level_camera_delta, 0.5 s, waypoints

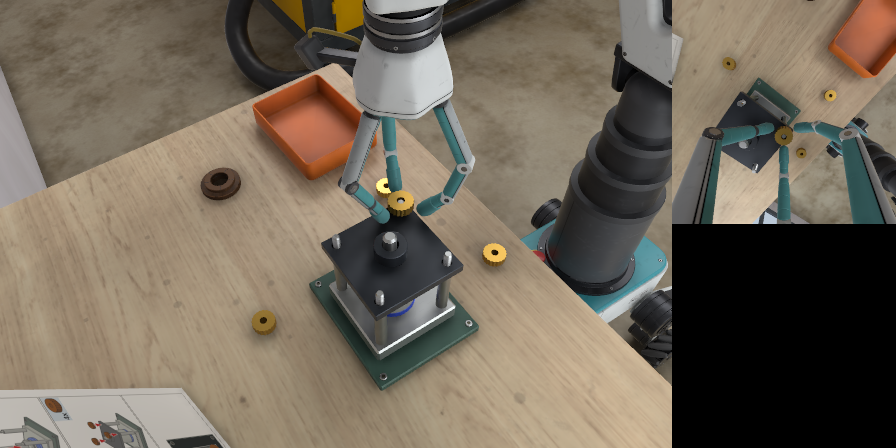R 33 466 390, 1 100 0, 77 0 63, 35, tips 0 -24 199, 20 12 199, -20 12 199. Camera 594, -6 79 61, 100 8 0

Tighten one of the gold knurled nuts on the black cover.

R500500500500343500500t500500500i500500500m500500500
